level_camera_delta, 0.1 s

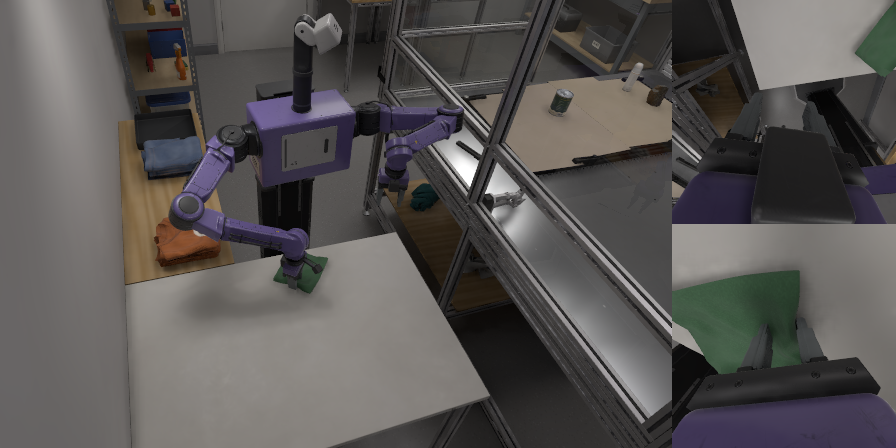R -43 1315 1043, 2 100 7, -33 7 -94, 36. L 260 1079 1216, 0 100 0, -100 0 2, 59. Base. Camera 1329, 5 70 71, 100 -7 0

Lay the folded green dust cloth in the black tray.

R502502506502500499494 L500500500 B500500500
